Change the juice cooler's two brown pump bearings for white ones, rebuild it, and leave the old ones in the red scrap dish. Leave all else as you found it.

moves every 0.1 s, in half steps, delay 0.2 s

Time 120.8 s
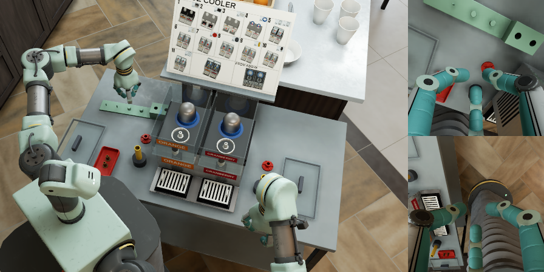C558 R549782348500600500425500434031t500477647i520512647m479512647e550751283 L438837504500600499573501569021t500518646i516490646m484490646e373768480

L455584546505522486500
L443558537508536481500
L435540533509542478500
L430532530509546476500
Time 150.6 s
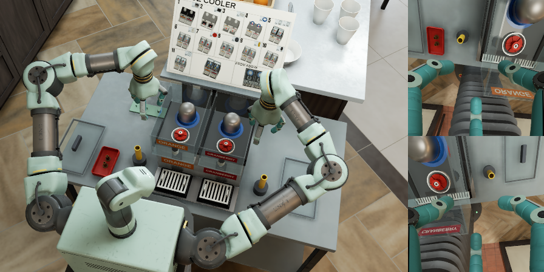C558 R559788432500600501559501420067t500459647i536520647m464521647e589748374 L461788456501600501591499541067t500541647i536479647m464479647e395736437

R540636480500512500500 L453638500500488500500
R520646487500512500500 L474646499500490500500
R507648492500510500500 L486650498500490500500
R501650494500510500500 L493650498500490500500
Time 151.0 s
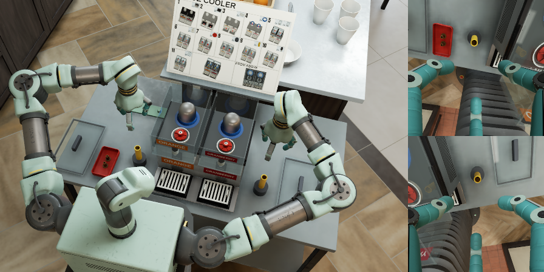C558 R569806428500600500554500416067t500459647i536521647m464521647e596758364 L449806457501600500588499548067t500541647i536479647m464479647e381746438

R498650497500510500500 L495652496500490500500
R498648497500510500500 L498648497500490500500
R498640497502510499500 L498642497500490500500
R498620497502508499500 L499622498502492499500
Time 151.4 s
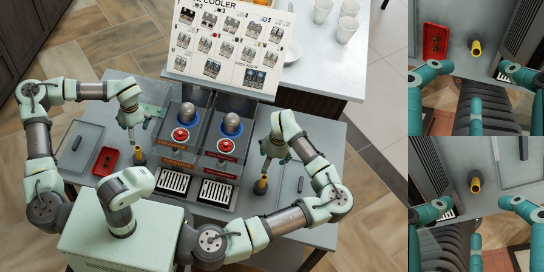C558 R570826427500600500550500413067t500459647i536520647m464521647e598770362 L448826457500600500586500552067t500541647i536479647m464479647e380761441

R498594497 L499596498502494499500
R496558498 L498560497
R496530498
hold
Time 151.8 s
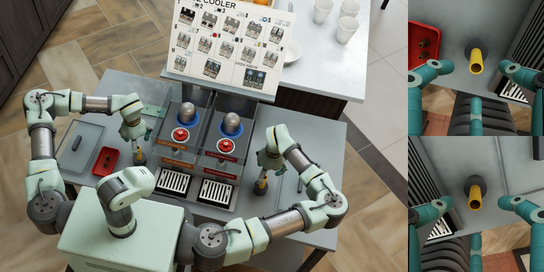C558 R570846427500600500546500411067t500459647i536521647m464521647e597780362 L449846457500600500583500555067t500541647i536479647m464479647e381774442

hold
R499498498500502500500
hold
hold
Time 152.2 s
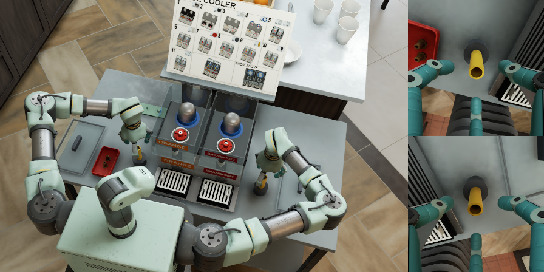C558 R570850427500600500546500411067t500459647i536521647m464521647e597782362 L448851457500600500583500556067t500541647i536479647m464479647e381776442

R507482512
R517468530
R533448555
R545436571
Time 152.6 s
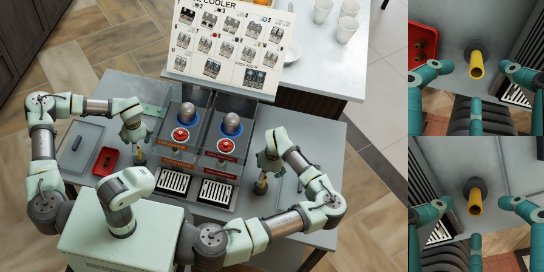C558 R570850427500600500545500411067t500459647i536521647m464521647e597782363 L448851457500600500583500556067t500541647i536479647m464479647e381776442

R545434571
R537442560
R523460538
hold
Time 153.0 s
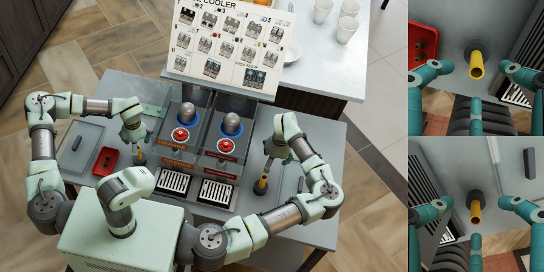C558 R577841438500600500545500411067t500459647i536521647m464521647e595778369 L448851457500600500583500556067t500541647i536479647m464479647e381776442

hold
hold
hold
hold
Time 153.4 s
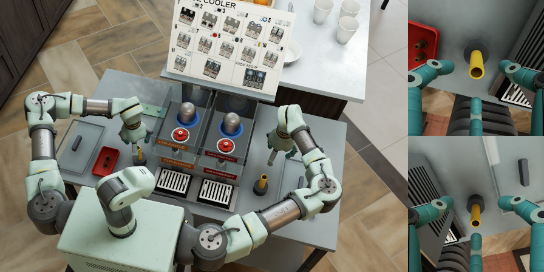C558 R579838441500600500545500411067t500459647i536521647m464521647e594775372 L448850456500600500583499556067t500541647i536479647m464479647e381776442

R488510484 L498514501
R478524467 L498532504
R463544443 L498558504501500502500
R452558429 L500574503
R452558426 L500584500
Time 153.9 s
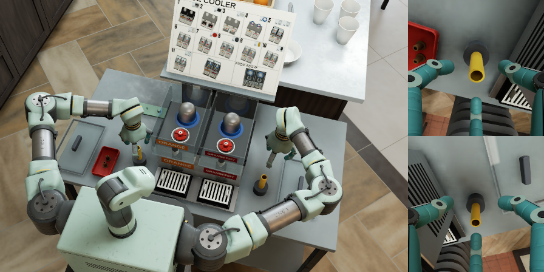C558 R578840439500600500545500411067t500459647i536520647m464521647e594776371 L448853457500600500583500556067t500541647i536479647m464479647e381777442

R458550437 L500586500500500500500
R471530457 L497578500
L497566500
L496552498
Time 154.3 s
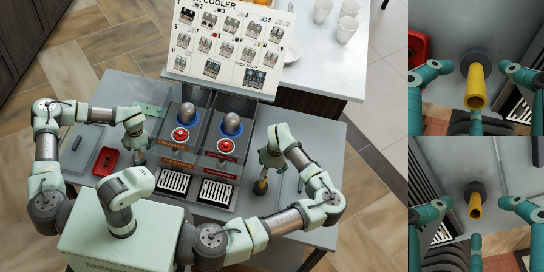C558 R571849429500600500545500411067t500459647i536521647m464521647e597781364 L449866457499600500583500556067t500541647i536479647m464479647e383785442

R495498496500498500500 L499540498
L499524498
L499512498
hold
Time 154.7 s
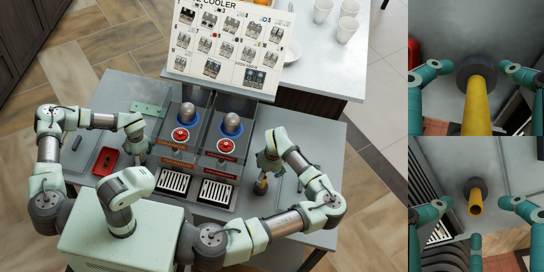C558 R570850427500600500545500411067t500459647i536520647m464521647e597782363 L448874458500600500583500556067t500541647i536479647m464479647e384791441

hold
hold
R499514498
R499532498
R498558497
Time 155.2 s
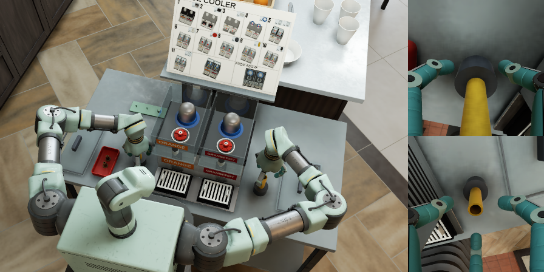C558 R570850427500600500545500411067t500459647i536521647m464521647e597782363 L449875458500600500583500556067t500541647i536479647m464479647e384792441

R496574498
R496584498
R497586500
R499576498
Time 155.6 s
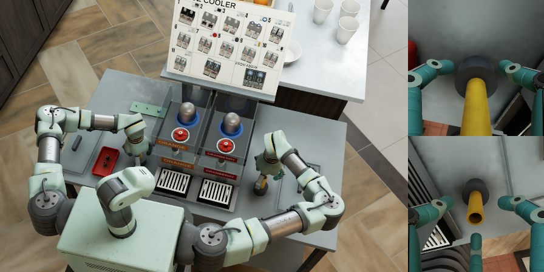C558 R570857427500600500546500411067t500459647i536520647m464521647e597785363 L449875458500600500583500556067t500541647i536479647m464479647e384792441

R499564498
R498550497
R499538498
R498524497
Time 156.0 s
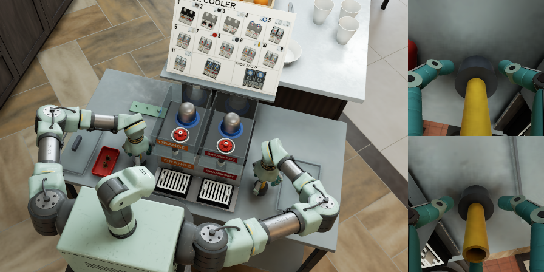C558 R570870427500600500546500411067t500459647i536521647m464521647e595791364 L449875458500600500583500556067t500541647i536479647m464479647e384792441

hold
hold
hold
hold
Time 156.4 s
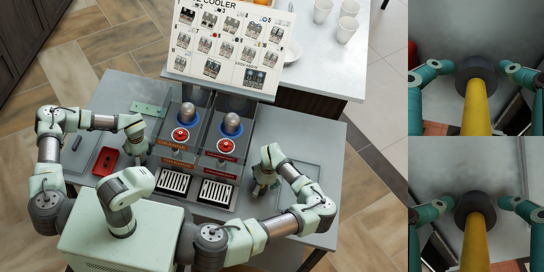C558 R570875427500600500546500411067t500459647i536520647m464521647e594794364 L449875458500600500583500556067t500541647i536479647m464479647e384792441

Rt500504500i496498500m504497500 Lt500495500i496502500m504502500
Rt500505500i495498500m505497500 Li495503500m505503500
Rt500505500i495498500 Lt500495500
Rt500505500i495497500m505497500 Lt500494500i495503500m505503500
Rt500505500i495497500m505497500 Lt500494500i495503500m505503500
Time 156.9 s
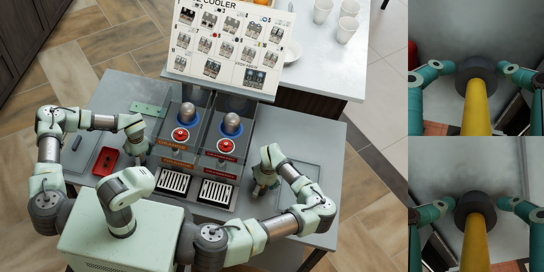C558 R570875427500600500546500411061t500462647i533519647m467519647e594794364 L448875458500600500583500556061t500538647i533481647m467481647e384792441

Rt500505500i495497500m505497500 Lt500494500i495503500m505503500
Rt500502499i498498499m503498499 Lt500498499i497502499m503502499
Rt500505498i494496497m507496497 Lt500494498i493504497m507504497
Rt500508497i489494496m511493495 Lt500491497i489506496m511507496
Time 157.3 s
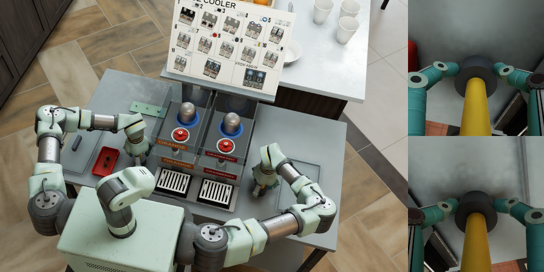C558 R570875427500600500546500411052t500466647i529517647m471517648e594794364 L449875458500600500583500556052t500533647i529483647m470482647e384792441

hold
R497494500t500508498i490495497m510494497 L498496497
R497482500 L498484497
R497464500 L499466498
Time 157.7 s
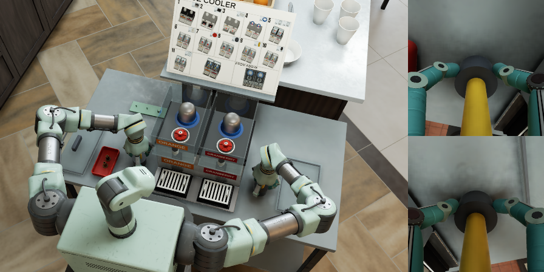C558 R570875427500600500546500411050t500466646i529517646m472516646e594794364 L449875458500600500583500556051t500533647i528484647m471483647e384792441

R499436498 L499436498
R499410498 L499410498
R498382497 L499382498
R498362497 L498364497
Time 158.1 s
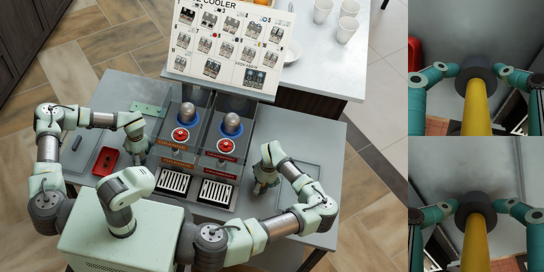C558 R570872427500600500545500411051t500466646i529517646m471516646e595792364 L449872458500600500583500556051t500533647i528483647m471483647e384790441

R498350497 L498352497
R498344497 L498346497
R496344495500500500500 L498344497
R498344497 L498344497
